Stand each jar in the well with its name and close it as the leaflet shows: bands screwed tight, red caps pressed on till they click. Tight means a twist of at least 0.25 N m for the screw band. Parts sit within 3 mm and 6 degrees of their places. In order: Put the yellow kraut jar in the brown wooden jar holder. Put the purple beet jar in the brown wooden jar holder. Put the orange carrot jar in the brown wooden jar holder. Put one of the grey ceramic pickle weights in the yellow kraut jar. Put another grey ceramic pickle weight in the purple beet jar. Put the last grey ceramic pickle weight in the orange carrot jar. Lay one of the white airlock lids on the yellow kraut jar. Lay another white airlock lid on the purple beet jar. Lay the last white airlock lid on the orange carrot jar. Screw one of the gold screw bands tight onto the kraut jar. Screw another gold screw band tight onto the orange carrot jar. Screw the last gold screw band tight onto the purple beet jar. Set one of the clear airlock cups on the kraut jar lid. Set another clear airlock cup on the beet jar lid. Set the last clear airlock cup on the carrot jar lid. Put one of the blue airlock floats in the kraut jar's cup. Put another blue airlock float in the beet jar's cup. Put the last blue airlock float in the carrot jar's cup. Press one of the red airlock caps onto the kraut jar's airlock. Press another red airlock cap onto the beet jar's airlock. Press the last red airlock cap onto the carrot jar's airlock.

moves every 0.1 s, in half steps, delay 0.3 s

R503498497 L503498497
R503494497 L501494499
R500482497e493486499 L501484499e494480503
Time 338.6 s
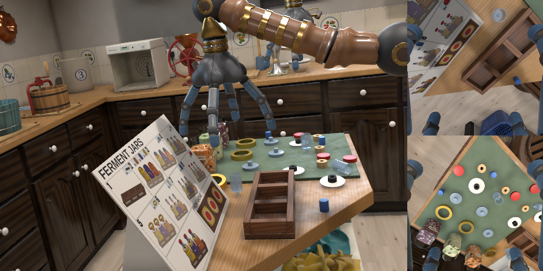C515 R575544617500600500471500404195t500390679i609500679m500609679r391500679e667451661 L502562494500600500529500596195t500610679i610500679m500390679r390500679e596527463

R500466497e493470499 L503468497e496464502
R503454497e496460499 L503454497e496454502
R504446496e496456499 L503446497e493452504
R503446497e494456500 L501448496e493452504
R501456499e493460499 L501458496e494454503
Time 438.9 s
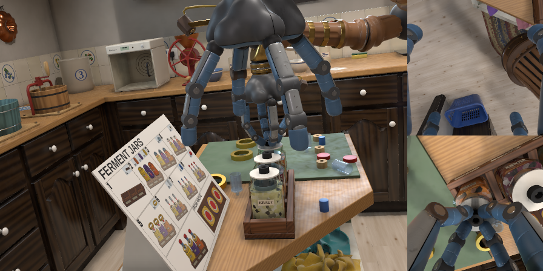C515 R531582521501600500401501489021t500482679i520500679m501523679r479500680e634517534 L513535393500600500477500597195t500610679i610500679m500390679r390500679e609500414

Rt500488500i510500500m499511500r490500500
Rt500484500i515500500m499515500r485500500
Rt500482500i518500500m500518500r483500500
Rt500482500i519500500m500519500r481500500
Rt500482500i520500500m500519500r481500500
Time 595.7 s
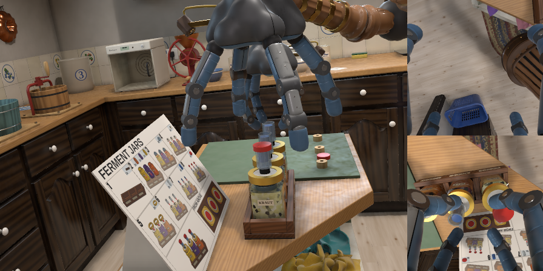C515 R531559487497600500408497460066t500458679i542500679m500543679r458500679e625516529 L513535393500600500477500597195t500610679i610500679m500390679r390500679e609500415

R564542592503494497500
R560548591501494499500
R557552591501494499500
R556554590501496499500
R554556589
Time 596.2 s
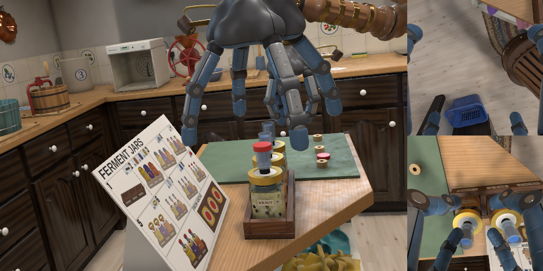C515 R549567513498600500411498454066t500458679i542500679m500543679r458500679e651517535 L513535393500600500477500597195t500610679i610500679m500390679r390500679e609500414

R551558589501498501500
R548560589501496501500
R547562587501496499500
R546564586
R543564583
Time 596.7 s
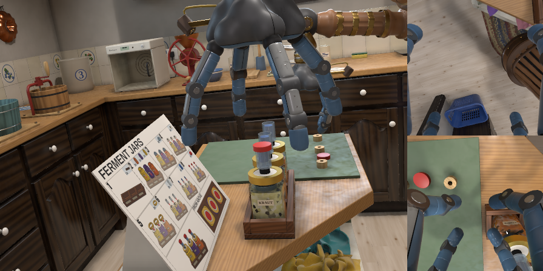C515 R564582538499600499413499451066t500458679i542500679m500543679r458500679e669514537 L513535393500600500477500597195t500610679i610500679m500390679r390500679e609500414

R541564576501498501500e510498495
R535560568
R524546544
R511530521
R504514507
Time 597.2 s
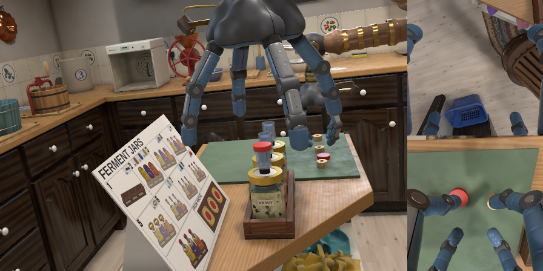C515 R575601562500600499414500448066t500458679i542500679m500543679r458500679e675512537 L513535393500600500477500597195t500610679i610500679m500390679r390500679e609500414

hold
hold
hold
hold
hold
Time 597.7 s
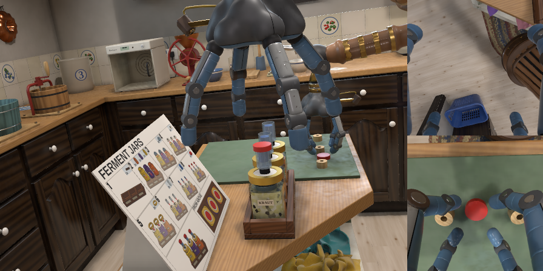C515 R579609569500600499414499448066t500458679i542500679m500543679r458500679e675512537 L513535393500600500477500597195t500610679i610500679m500390679r390500679e609500414

R501498499
hold
R501498499
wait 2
R503514497500498500500t500505500i495500500m500494500r506500500
R503528497
R504526498t500505500i495500500m500494500r506500500
R504518498t500505500i495500500m500494500r506500500
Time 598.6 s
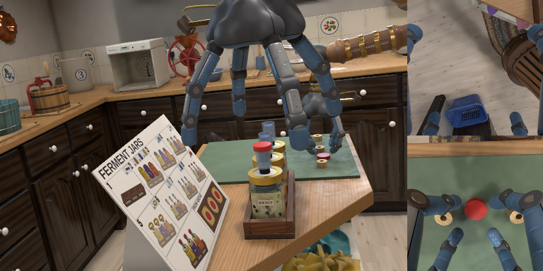C515 R578609568500600500415499448066t500458679i542500679m500543679r458500679e675512537 L513535393500600500477500597195t500610679i610500679m500390679r390500679e609500414

Rt500505500i495500500m500494500r506500500
R503502500t500505500i495500500m500494500r506500500
Rt500505500i495500500m500494500r506500500
Rt500505500i495500500m500494500r506500500
R501498499t500505500i495500500m500494500r506500500
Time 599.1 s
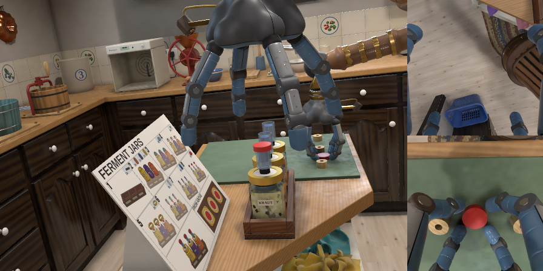C515 R579614568500600500415500448048t500466679i535500679m500534679r467500679e674513537 L513535393500600500477500597195t500610679i610500679m500390679r390500679e609500414

Rt500503500i495500500m500497499r507500499
Rt500503498i496500498m500494497r505500497
R503496500t500507496i491500495m500489494r511500494
R501484499t500511494i485500492m500484492r515500491
R498468496m500484492r516500492
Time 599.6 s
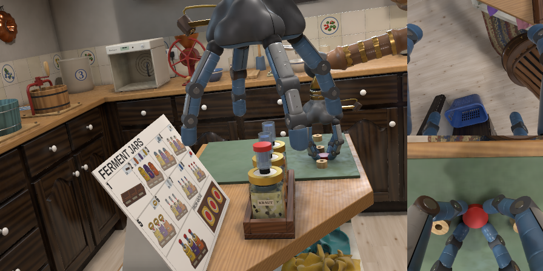C515 R579614568500600500415500448039t500471680i530500680m500529680r472500680e674513537 L513535393500600500477500597195t500610679i610500679m500390679r390500679e609500414

R489448476i485500493r515500493
R476430456
R465420440
R458418428500500497500
R452418422
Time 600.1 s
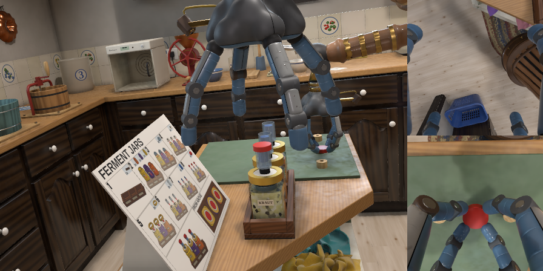C515 R577605564499600500415499448036t500472678i530500679m501527679r474500679e675512537 L513535394500600500477500597195t500610679i610500679m500390679r390500679e609500414

R450420421
R449422420
R448424418
R445428416499502501500
R442434416
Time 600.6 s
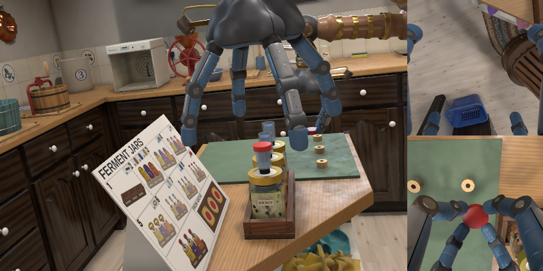C515 R564583544500600501415500448036t500472678i530500679m501527679r474500679e670514537 L513535393500600500477500597195t500610679i610500679m500390679r390500679e609500414

R437440415499500499500
R432448412
R426462412
R423476412
R425492419499498501500
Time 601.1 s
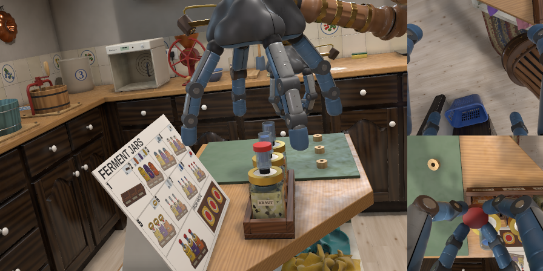C515 R548565521500600500414500449036t500472678i530500679m501527679r474500679e651517536 L513535393500600500477500597195t500610679i610500679m500390679r390500679e609500414

R431506430
R453514454
R475516474
R493510490
R501502499i484500493r514499494
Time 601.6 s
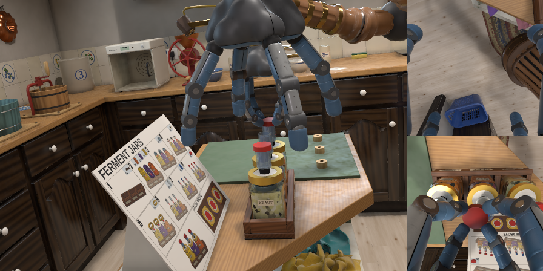C515 R527562499500600501415501448036t500472678i530500679m501527679r474500679e625516531 L513535393500600500477500597195t500610679i610500679m500390679r390500679e609500415

hold
hold
hold
hold
R501502501499498499500
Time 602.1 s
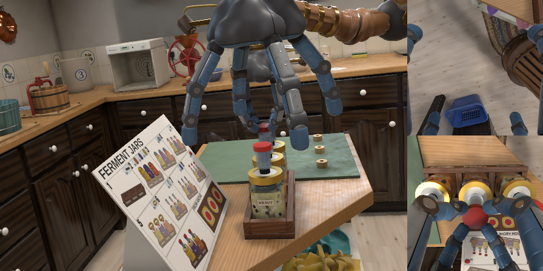C515 R525564497500600500415500448036t500471679i529500679m500527679r473500679e622516530 L513535393500600500477500597195t500610679i610500679m500390679r390500679e609500415

R501506501
R501508501m501486493
R503510500
R503510500
R503508500
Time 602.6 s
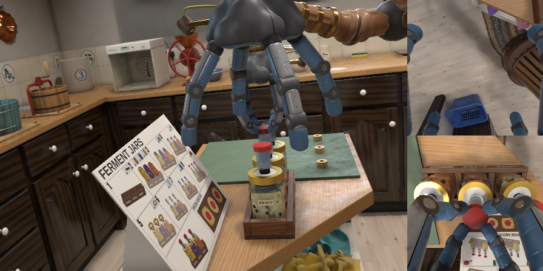C515 R525565497500600499415500447036t500471679i529500679m500527679r473500679e622516530 L513535393500600500477500597195t500610679i610500679m500390679r390500679e609500414

hold
hold
hold
R503502500
R503508500
R501508499
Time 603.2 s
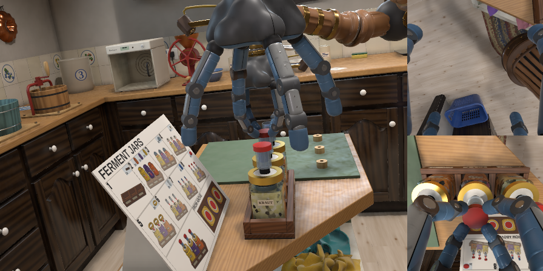C515 R525567497500600499415500447036t500471679i529500679m500527679r473500679e622516530 L513535393500600500477500597195t500610679i610500679m500390679r390500679e609500414

R501506501
R501506501
hold
R503498500
R503492500
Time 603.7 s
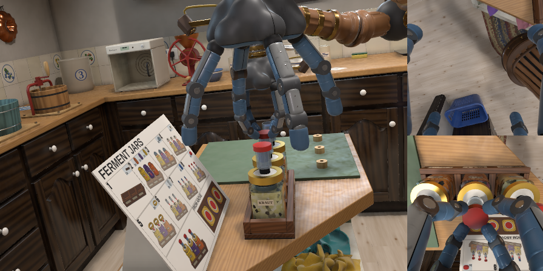C515 R525568497500600499415500447036t500471678i530500678m500527678r473499679e622516530 L513535393500600500477500597195t500610679i610500679m500390679r390500679e609500414

R501488501
R501486501
R503490500
Ri484499492m501486494r514500493
hold
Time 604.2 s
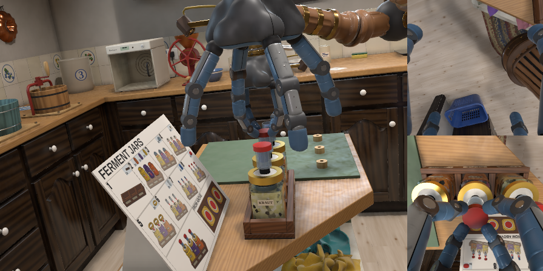C515 R525567497500600499415500447036t500471678i529500679m500527678r473499679e622516530 L513535393500600500477500597195t500610679i610500679m500390679r390500679e609500414

hold
R503504500
R503508500t500509496i487499493m500488495r512500494
R503508500t500507497i489499495m500491497r510500496
R503504500501500501500
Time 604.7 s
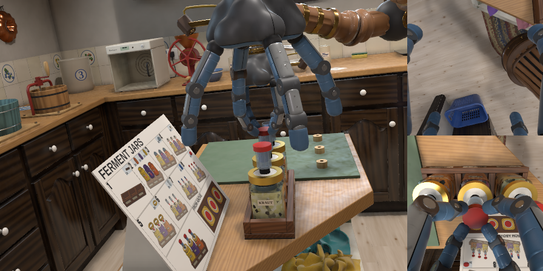C515 R525566497500600499415500447037t500471678i529500678m501528679r473500679e622516530 L513535393500600500477500597195t500610679i610500679m500390679r390500679e609500414

Rm500490496
hold
hold
Rt500504499i494500498m500495498r505500498
Rt500501500i499500500m500500501r501500500
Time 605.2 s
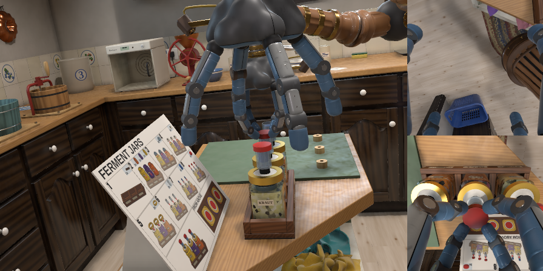C515 R525568497500600500415500447037t500471679i530499678m501528679r473500679e623516530 L513535393500600500477500597195t500610679i610500679m500390679r390500679e609500414

Rt500499500i501500500m500501500r499500500
Rt500498500i502500500m500502500r498500500
Rt500498499i502500499m500502499r498500499
Rt500497499i503500499m500503499r497500499
Rt500492500i508500500m500510500r490500500
Rt500489500i511500501m500512500r487500500
Ri508500501
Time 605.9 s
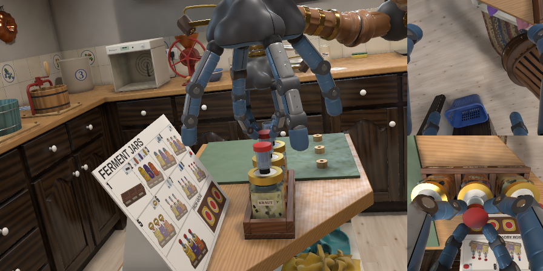C515 R525568497500600500415500447042t500469679i532500679m501530680r471500679e623516530 L513535393500600500477500597195t500610679i610500679m500390679r390500679e609500414

Rt500496500
hold
hold
R501492501
R501478501
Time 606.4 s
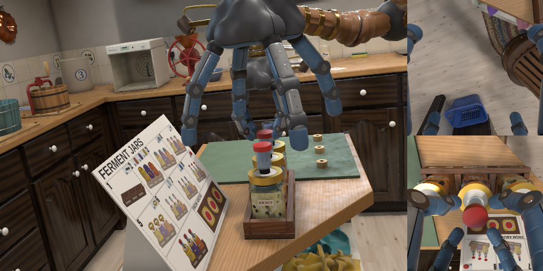C515 R525568497500600500415500447065t500458679i542500679m501542679r458500679e623516530 L513535393500600500477500597195t500610679i610500679m500390679r390500679e609500414

R508464515500502500500
R516458542500504500500
R525464573500504500500
R535480598501506499500
R538498612500508497500
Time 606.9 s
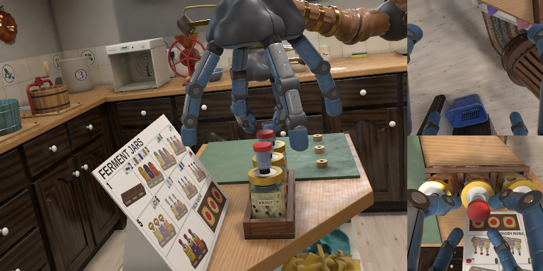C515 R526562500500600500415500448065t500458679i542500679m501543679r458500679e623516530 L513535393500600500477500597195t500610679i610500679m500390679r390500679e609500414

R539510613499508499500
R541520612500506500500
R541528609503506500500
R539530608503506500500
R541534606503506500500
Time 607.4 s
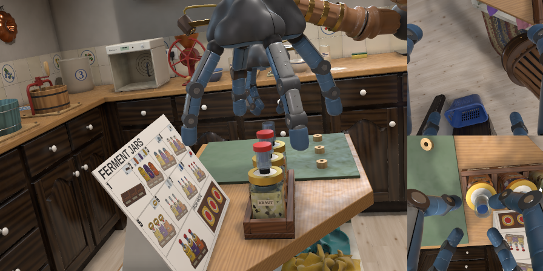C515 R535560528500600499412499453065t500458679i542500679m501543679r458500679e634517534 L513535393500600500477500597195t500610679i610500679m500390679r390500679e609500414

R542538607503506500500
R541540606501506501500
R542540605501506501500
R541540603503506500500
R541542603503506500500
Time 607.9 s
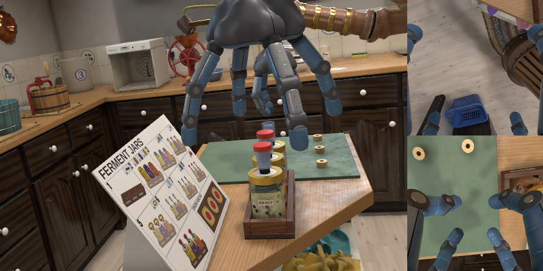C515 R545570558500600499409500458065t500458679i542500679m501543679r458500679e645517536 L513535393500600500477500597195t500610679i610500679m500390679r390500679e609500414

R541544603501506501500
R541544603501506501500
R539544602503506500500
R539544602503506500500
R540546600
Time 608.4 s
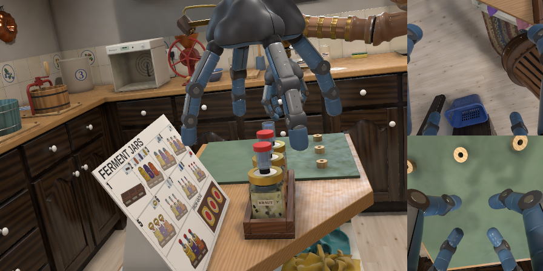C515 R556583587500600499407499463065t500458679i542500679m501543679r458500679e648517537 L513535393500600500477500597195t500610679i610500679m500390679r390500679e609500414

R540546600501504501500
R540548600503506500500
R536548596503506500500
R533548588503504500500
R525542567503504500500
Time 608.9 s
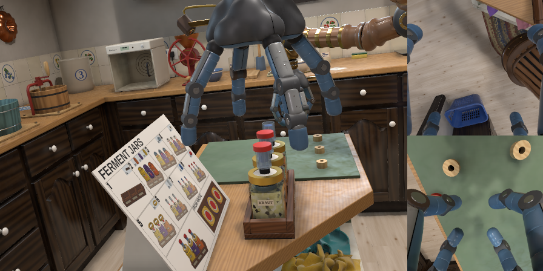C515 R567596616500600498405499468065t500458679i542500679m501543679r458500679e640517541 L513535394500600500477500597195t500610679i610500679m500390679r390500679e609500414

R514532538
R508518515
R503506503
hold
hold
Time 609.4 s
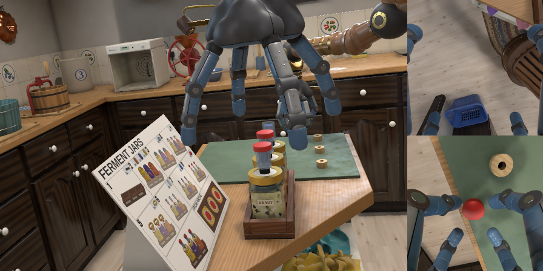C515 R574608634500600498404499471065t500458679i542500679m501543679r457500679e628516548 L513535394500600500477500597195t500610679i610500679m500390679r390500679e609500414

hold
R500512500503500500500t500505500i494500500m499494500r505500500
R500526500
R501524499t500505500m500494500r505500500
R503516497t500505500i494500500m500494499r505500500
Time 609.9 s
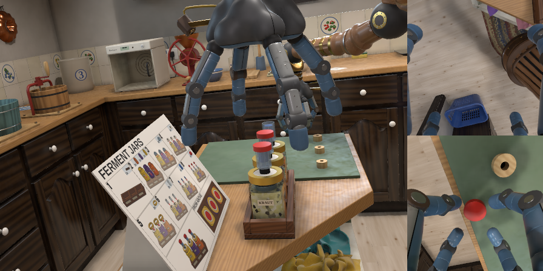C515 R574609635500600500404500471065t500458679i542500679m501543679r458500679e628516548 L513535393500600500477500597195t500610679i610500679m500390679r390500679e609500414

R503508497t500505500i494500500m500494499r505500500
Rt500505500i494500500m500494500r505500500
Rt500505500i494500500m500495500r506500500
Rt500505500i494500500m500495500r506500500
Rt500505500i494500500m500494500r506500500
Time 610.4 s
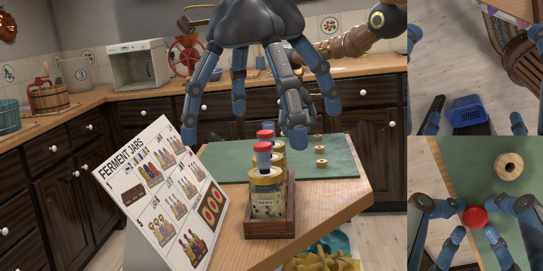C515 R574614634500600500404500471047t500467679i533500679m500533679r465500679e627516548 L513535394500600500477500597195t500610679i610500679m500390679r390500679e609500414

Rt500500501i497500500m500498500r506500500
Rt500502499i495500498m500496498r504500498
R503496500t500506496i489500494m500490495r510500495
R501484499t500511494i484500491m500485492r515500492
R500470494i484500492r515500492
R492454471
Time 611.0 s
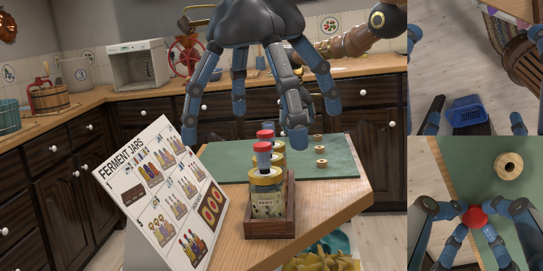C515 R574614634500600500404500471039t500470680i529500680m500529680r471500680e627516548 L513535394500600500477500597195t500610679i610500679m500390679r390500679e609500414

R482442443
R472440419
R465440405
R462442399
R464446398
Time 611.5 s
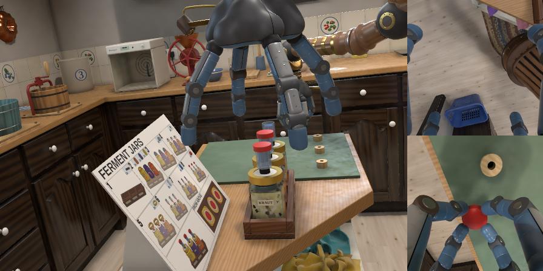C515 R571605628500600501404500471036t500472678i527500679m500528678r471500679e633517544 L513535394500600500477500597195t500610679i610500679m500390679r390500679e609500414

R464446398
R462446397
R462446397
R462448397
R461450395
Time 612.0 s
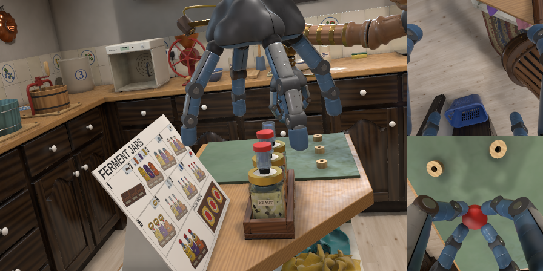C515 R561589601500600502404501471036t500472678i527500679m500528678r471500679e646517538 L513535393500600500477500597195t500610679i610500679m500390679r390500679e609500414

R461450395
R461452395
R461454392
R461456392497500500500
R461458392
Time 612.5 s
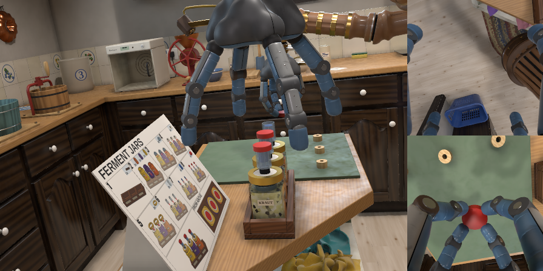C515 R550575573500600501404500471036t500472678i527500679m500528678r471500679e648517537 L513535393500600500477500597195t500610679i610500679m500390679r390500679e609500414

R459466391
R458474390
R462486394
R467496406
R478508436
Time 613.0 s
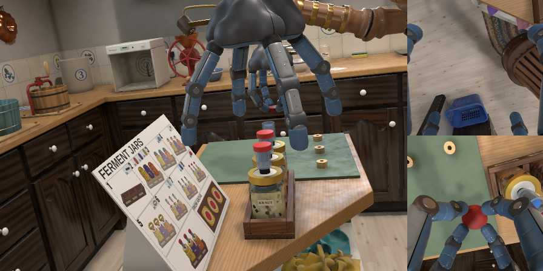C515 R539564543500600501404500471036t500472678i527500679m500528678r471500679e641518536 L513535393500600500477500597195t500610679i610500679m500390679r390500679e609500414

R489512465
R497508486
R501502496
hold
hold
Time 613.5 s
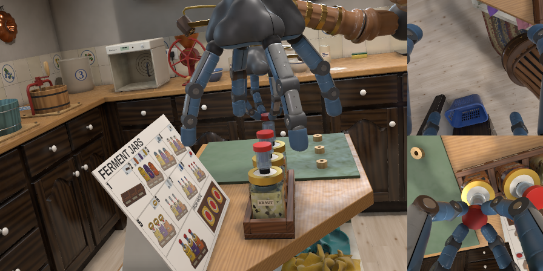C515 R531564522500600501404500471036t500472678i527500679m500528678r471500679e632517534 L513535393500600500477500597195t500610679i610500679m500390679r390500679e609500415

R501500499
R503504497497500500500
R504508498
R503510500
R501508501
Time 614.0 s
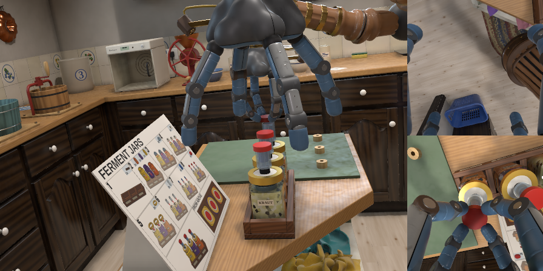C515 R531565521500600500404500471036t500472678i527500679m500528678r471500679e632517534 L513535393500600500477500597195t500610679i610500679m500390679r390500679e609500414

R503506500
R503502500
Ri485499493m501487494
hold
hold
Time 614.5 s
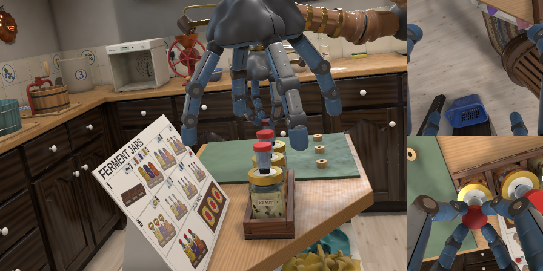C515 R531567521500600499404500471036t500472678i527500679m500528678r471500679e633517534 L513535393500600500477500597195t500610679i610500679m500390679r390500679e609500414

R503502500
R503508500
R503508500
R503506500
R503506500
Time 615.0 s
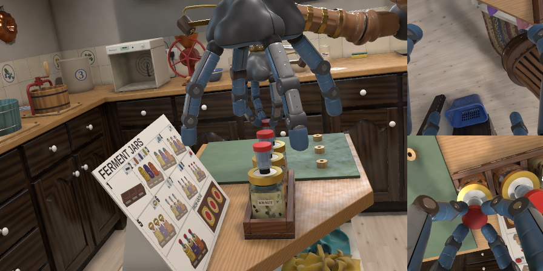C515 R531568521500600499404500471036t500472678i527499679m500528678r471500678e633517534 L513535393500600500477500597195t500610679i610500679m500390679r390500679e609500414

R503504500
R503498500
R503492500
R500488500
R500486500
R503490500
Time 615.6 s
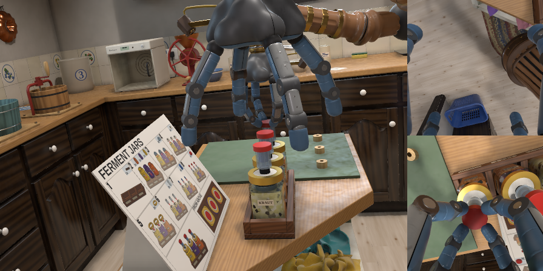C515 R531568521500600499404500471036t500472678i527499679m500528678r472500678e633517534 L513535393500600500477500597195t500610679i610500679m500390679r390500679e609500414

hold
hold
hold
R501504499503498500500
R501508499
